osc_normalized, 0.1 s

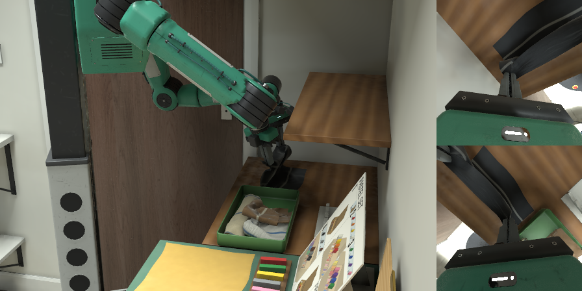R 508 -10 908, 28 8 -96, 54 -84 9, 2. L 583 155 907, 21 8 -97, -92 -31 -23, 3. Base. Camera 113 -1744 1629, 12 93 -35, 99 -13 -1

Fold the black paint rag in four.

[0.026, -0.018, -0.014, -0.017, -0.014, 0.044, 0.94, 0.029, -0.017, -0.020, 0.006, -0.003, -0.063, 0.94, 0.000, 0.000, 0.000]
